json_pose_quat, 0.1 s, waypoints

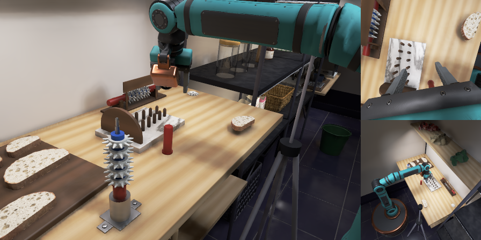R 617 -183 165, 7 -31 -95, -97 -23 0, 72. Base. Camera 287 556 430, 34 -84 -42, -92 -40 6
{"arm": {"position": [0.617, -0.183, 0.165], "rotation": [0.099, 0.775, -0.611, 0.125], "gripper": 0.072}, "base": [0.000, 0.000, 0.000]}

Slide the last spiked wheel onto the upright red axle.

{"arm": {"position": [0.635, -0.274, 0.145], "rotation": [0.107, 0.770, -0.615, 0.134]}}
